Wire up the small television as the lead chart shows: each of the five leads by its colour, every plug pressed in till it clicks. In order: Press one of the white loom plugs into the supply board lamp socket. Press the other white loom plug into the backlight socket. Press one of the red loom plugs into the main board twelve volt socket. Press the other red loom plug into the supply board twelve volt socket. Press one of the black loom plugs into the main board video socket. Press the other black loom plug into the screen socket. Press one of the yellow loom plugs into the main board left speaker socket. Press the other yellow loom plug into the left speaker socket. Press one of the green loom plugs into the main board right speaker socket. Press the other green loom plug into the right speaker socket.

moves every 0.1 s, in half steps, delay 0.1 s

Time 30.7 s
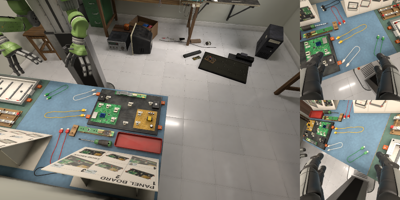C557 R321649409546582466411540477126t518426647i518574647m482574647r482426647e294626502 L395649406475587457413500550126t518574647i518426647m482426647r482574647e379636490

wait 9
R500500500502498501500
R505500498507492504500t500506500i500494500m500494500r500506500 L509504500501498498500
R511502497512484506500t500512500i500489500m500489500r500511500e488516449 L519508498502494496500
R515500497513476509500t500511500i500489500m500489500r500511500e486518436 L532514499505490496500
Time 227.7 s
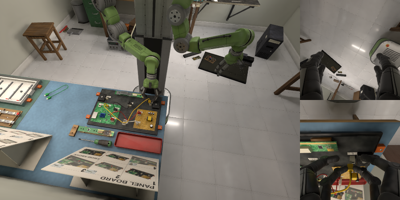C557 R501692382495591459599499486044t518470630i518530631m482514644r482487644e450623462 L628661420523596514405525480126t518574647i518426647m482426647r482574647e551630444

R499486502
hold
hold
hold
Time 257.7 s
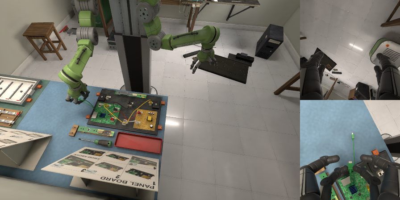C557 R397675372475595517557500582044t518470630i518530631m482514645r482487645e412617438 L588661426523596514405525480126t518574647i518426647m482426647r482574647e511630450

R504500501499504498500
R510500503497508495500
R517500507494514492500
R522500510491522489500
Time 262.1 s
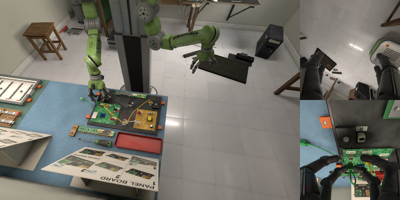C557 R420688377494592462599500484044t518470630i518530631m482514645r482487645e410624476 L588661426523596514405525480126t518574647i518426647m482426647r482574647e511630450

hold
hold
hold
R500502500502500501500
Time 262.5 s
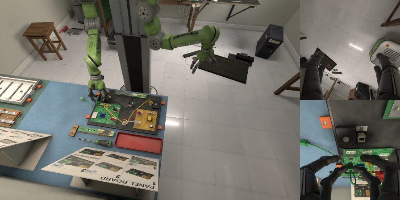C557 R420688377494592462599500484044t518470630i518530631m482514645r482487645e410624476 L588661426523596514405525480126t518574647i518426647m482426647r482574647e511630450

R502504501504502501500
R502506499508502500500
R502508499510500501500
R501510498
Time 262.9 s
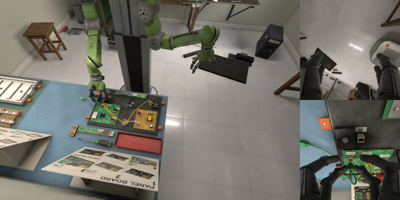C557 R420689377493594465599501483044t518470630i518530631m482514645r482487645e411624474 L588661426523596514405525480126t518574647i518426647m482426647r482574647e511630450

R500512500504500501500
R499512502
R499510504
R499510504
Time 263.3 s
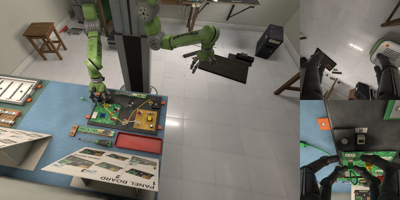C557 R421691377492595469599502483044t518470630i518530631m482514644r482487644e411624472 L588661426523596514405525480126t518574647i518426647m482426647r482574647e511630450

R497510503
R498510501
hold
hold
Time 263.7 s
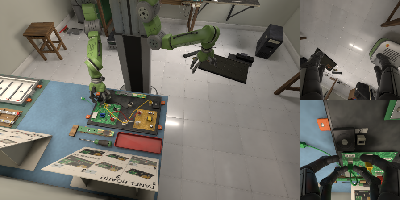C557 R420692377492594468599502483044t518470630i518530631m482514644r482487644e411624472 L588661427523596514405525480126t518574647i518426647m482426647r482574647e511630450

R498512499
R496516499
R496518501
R496518505
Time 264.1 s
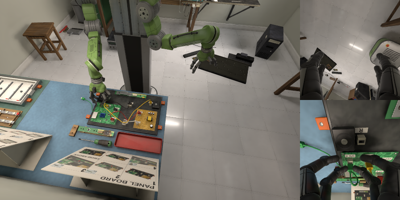C557 R420692376492594468599502483044t518470630i518530631m482513643r482487644e411624472 L588661427523596514405525480126t518574647i518426647m482426647r482574647e511630450

R498516508
R498516508
R497514503
R496510499
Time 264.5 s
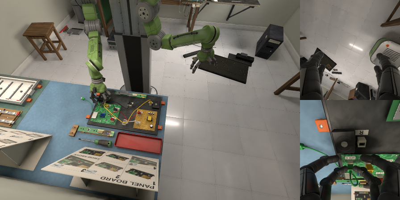C557 R421694377492594468599502483044t518470630i518530631m482513643r482487644e411625472 L589661427523596514405525480126t518574647i518426647m482426647r482574647e511630450

hold
hold
Rm500502499r500498499
Rm500509498r500491498
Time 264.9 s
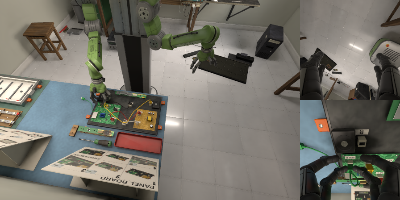C557 R420694377492594468599502483044t518470630i518530631m482514643r482487644e411625472 L589661427523596514405525480126t518574647i518426647m482426647r482574647e511630450

hold
Rm500509498r500490499
Rm500507502r500496502
Rm500506504r500500502
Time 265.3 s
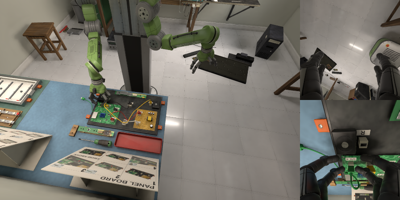C557 R420695377492595469599502483044t518470630i518530631m482520641r482479642e411625472 L588661426523596514405525481126t518574647i518426647m482426647r482574647e511630450

Rm500500503
Rm500497503r500503501
Rm500496503
hold
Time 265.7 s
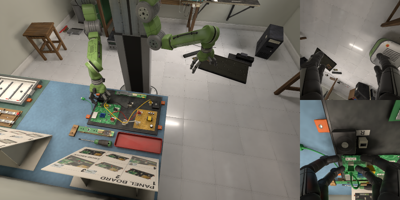C557 R420695377493595469599502483044t518470630i518530631m482520645r482479644e411625472 L588661426523596514405525480126t518574647i518426647m482426647r482574647e511630450

Rm500500501r500501501
hold
R499498502r500500502
R499494504
R500490506
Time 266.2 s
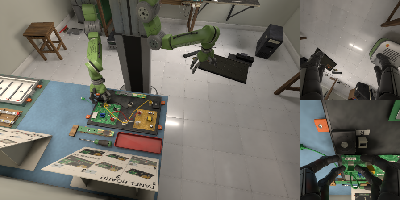C557 R420695377492595469599502483044t518470630i518530631m482520646r482480646e411625471 L588661426523596514405525480126t518574647i518426647m482426647r482574647e511630450

R501482511502500499500
R501470513504496499500r500501500
R500458516509490498500
R499452518517484499500
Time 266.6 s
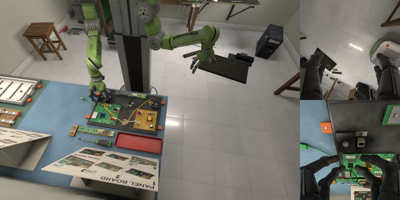C557 R421691379493595470599502484044t518470630i518530631m482520646r482480646e411624473 L588661426523596514405525480126t518574647i518426647m482426647r482574647e511630450

R497444518526478497500
R498442516532474498500
R496442513535470500500
R495444511537468502500
